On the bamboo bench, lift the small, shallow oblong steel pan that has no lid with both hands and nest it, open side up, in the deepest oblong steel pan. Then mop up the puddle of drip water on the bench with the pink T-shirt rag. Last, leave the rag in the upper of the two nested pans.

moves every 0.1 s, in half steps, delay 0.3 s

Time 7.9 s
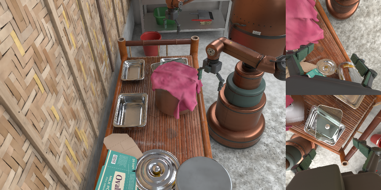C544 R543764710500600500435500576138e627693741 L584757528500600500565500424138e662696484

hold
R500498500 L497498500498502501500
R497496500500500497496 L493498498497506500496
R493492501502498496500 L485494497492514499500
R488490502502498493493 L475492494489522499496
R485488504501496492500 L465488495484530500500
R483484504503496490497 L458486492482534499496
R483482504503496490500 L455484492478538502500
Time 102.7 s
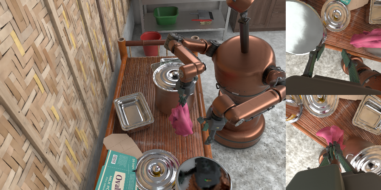C544 R539767503494600507421492561003e535712588 L562760436485598511504490599070e653708461

R426444551495502509500e496472557
R418450558495502509500e500466564
R413458561494502512500e496474569
R410462564494502512500
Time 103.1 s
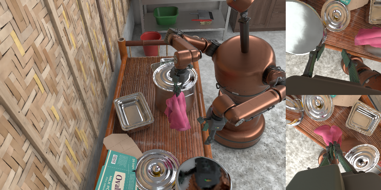C544 R530751510491600503421491561003e535708594 L563760436485598511504490599070e653708461

R410464564496502514500
R409462562496502514500
R410462564496502514500
R410462564494502512500e491504553
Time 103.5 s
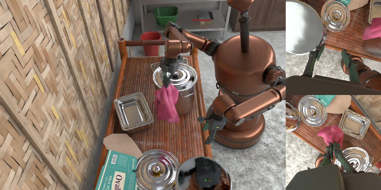C544 R514742521485599499423488562003e534703606 L563760436485598511504490599070e653708461

R409464565494502512500e494500551
R410462564493500513500e495498545
R410462564494500515500
R409462562494502515500
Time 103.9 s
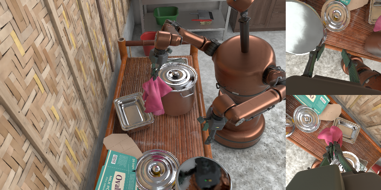C544 R497736533477597496424485563003e531704616 L563760436485598511504490599070e653708461

R409462562496502514500
R412462563494502512500
R418466558494502512500e500502526
R426470554494502512500e499500521
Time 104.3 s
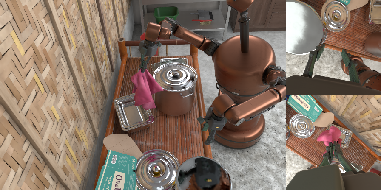C544 R480729545469595492426481564003e530705625 L563760436485598511504490599070e653708461

R438472544496502511500e501498514
R449476536497500510500
R463482527
R474488518498500504500
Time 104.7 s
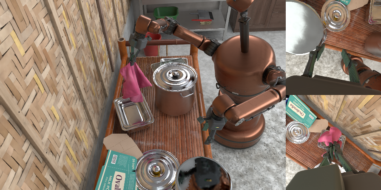C544 R464723556463592489428479566003e530706629 L563760436485598511504490599070e653708461

R487492510
R497496505500502503500
R501498502
hold
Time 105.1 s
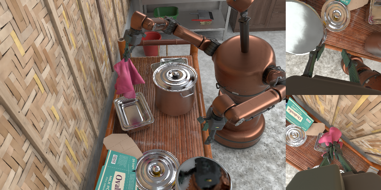C544 R456719561459591488429477566003e530706630 L563760436485598511504490599070e653708461

hold
hold
hold
R502498499
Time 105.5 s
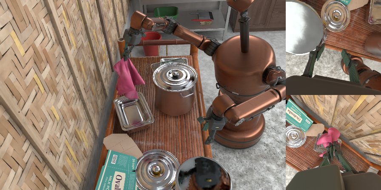C544 R455719562458590488429476566003e530706631 L563760436485598511504490599070e653708461

hold
hold
hold
hold
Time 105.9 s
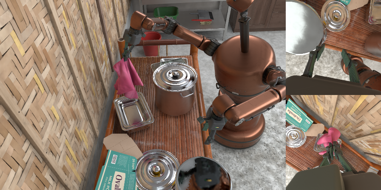C544 R455719562458590488429476567003e530706630 L563760436485598511504490599070e653708461

hold
hold
hold
hold
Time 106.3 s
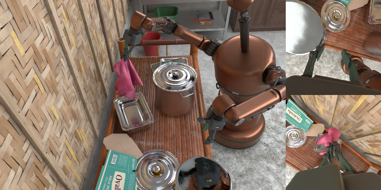C544 R455719561458590488429476567003e530706630 L563760436485598511504490599070e653708461

hold
hold
hold
hold
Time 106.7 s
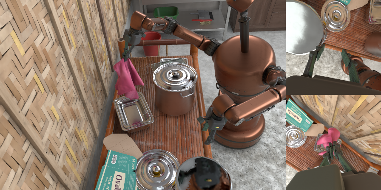C544 R455719561458590488429476567003e530706630 L563760436485598511504490599070e653708461

hold
hold
hold
hold
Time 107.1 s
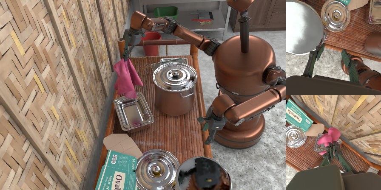C544 R455719561458590488429476567003e530706630 L563760436485598511504490599070e653708461

hold
hold
hold
hold
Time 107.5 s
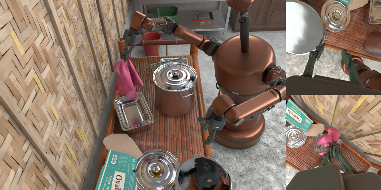C544 R455719561458590488429476567003e530706630 L563760436485598511504490599070e653708461

hold
hold
hold
hold
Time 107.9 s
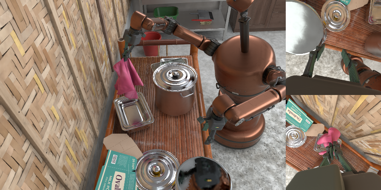C544 R455719561458590488429476567003e530706630 L563760436485598511504490599070e653708461

hold
hold
hold
hold
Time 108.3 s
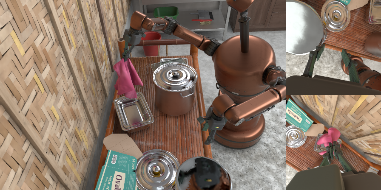C544 R455719561458590488429476567003e530706630 L563760436485598511504490599070e653708461

hold
hold
hold
hold
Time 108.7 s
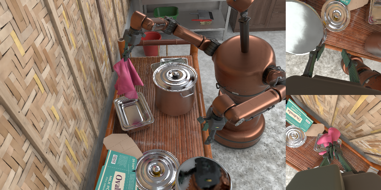C544 R455719561458590488429476567003e530706630 L563760436485598511504490599070e653708461

hold
hold
hold
R501506502502500499500
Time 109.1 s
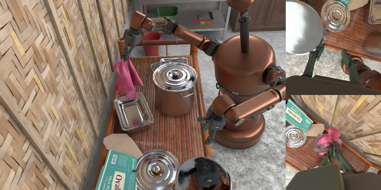C544 R455719561458590488429476567003e530706630 L563760436485598511504490599070e653708461

R501516502502500496500
R501534504502500493500
R499550506503498490500
R498570507504498486500
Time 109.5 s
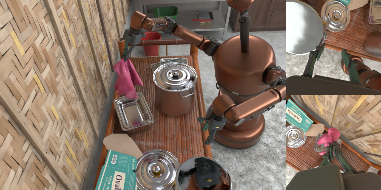C544 R455719562459590488429476566003e529706630 L563760436485598511504490599070e653708461

R498584507505498483500e487522506
R498592507505498481500
R497594510505498481500
R497594510505498481500
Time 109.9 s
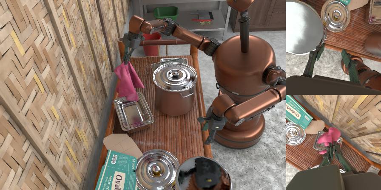C544 R455728562464593490427479565003e528710631 L563760436485598511504490599070e653708461

R496594511508498481500
R496594511506498482500
R494592512506498482500e489526493
R496592511506498485500
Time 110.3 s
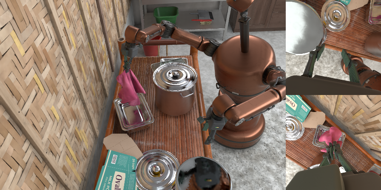C544 R454746564476597493424486564003e525715632 L563760436485598511504490599070e653708461

R498590504504498486500
R501590494504500489500
R503588488503500490500
R507588479502500493500
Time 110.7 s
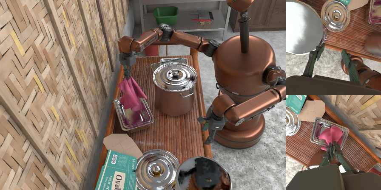C544 R453764566487599497422492562003e522721631 L563760436485598511504490599070e653708461

R509586473e490526487
R511586468500500497500
R511584468500500497500
R509586473
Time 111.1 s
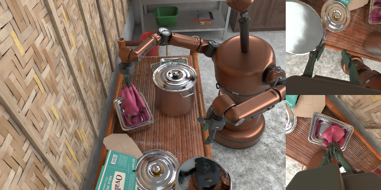C544 R454781564494600499421496562003e519727628 L563760436485598511504490599070e653708461

R507584479500500497500
R503580490
R499576498e493528498
R498574507e494526505
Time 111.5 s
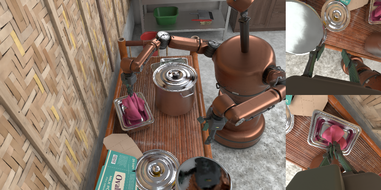C544 R455798558496600500421497562003e518733625 L563760436485598511504490599070e653708461

R496572514e493526508
R494570518e493524508
R492570519
R494568518
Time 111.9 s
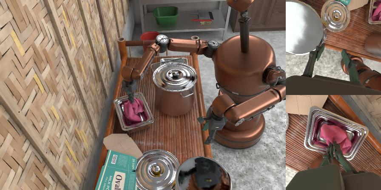C544 R455813557497600500421497562003e516739624 L563760436485598511504490599070e653708461

R495566517
R496556514
R496546511
R496532508
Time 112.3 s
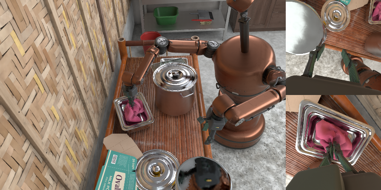C544 R454826560497600500421497562003e515744626 L563760436485598511504490599070e653708461

R498520504
hold
hold
hold
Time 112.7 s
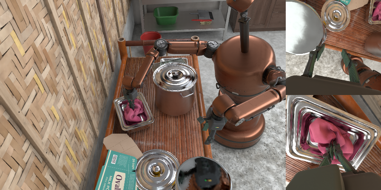C544 R453836562497600500421498562003e515748626 L563760436485598511504490599070e653708461

hold
hold
hold
R501500502500498500510
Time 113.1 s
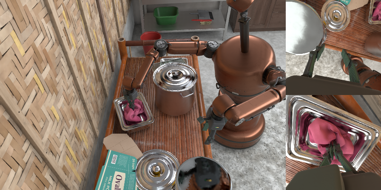C544 R453837563497600500421497562003e515749626 L563760436485598511504490599070e653708461

R501500502500498500505
R500500500500500500515
hold
hold
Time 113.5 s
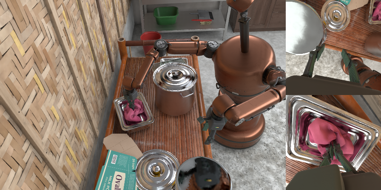C544 R453837563497600500421497561005e515749626 L563760436485598511504490599070e653708461

hold
R501500502500500500516
hold
hold
